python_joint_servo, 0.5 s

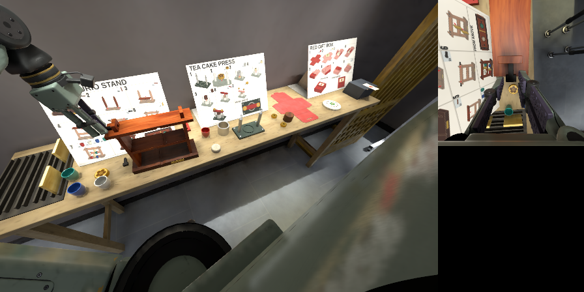R joints -61 109 72 89 63 105 69, 712 82 1025, -3 -13 -99, -96 26 -1, 28. Torso joints 602. Base. Camera 221 -43 1328, 54 -36 -76, -55 -83 0
arm.servo_j([-1.060, 1.902, 1.252, 1.550, 1.100, 1.828, 1.204])
arm.gripper.move(0.028)
torso.move(0.602)
base.move(0.000, 0.000, 0.000)

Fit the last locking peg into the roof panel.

arm.servo_j([-1.062, 1.935, 1.277, 1.553, 1.164, 1.835, 1.222])
